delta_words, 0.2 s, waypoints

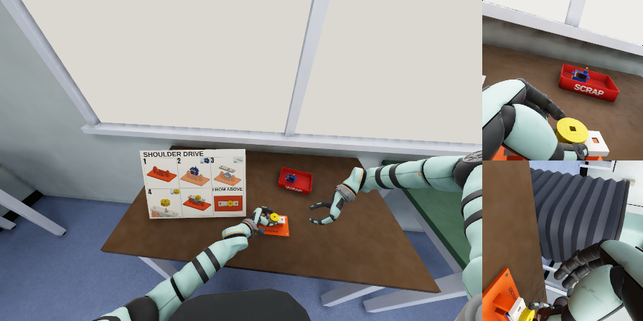R 266 554 311, -74 64 21, -27 0 -96, 36, tips 13 15 104, 18 63 106, 3 63 106. L 130 613 327, 87 49 9, 9 3 -100, 17, tips 14 -19 104, 13 -59 105, 6 -38 55. Base. Camera 676, 0 68 74, 100 0 0

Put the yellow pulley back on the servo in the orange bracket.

R right 0 close 1t500499500i500500500m500500500 L right 0 open 7t500506500i500494500m500500500
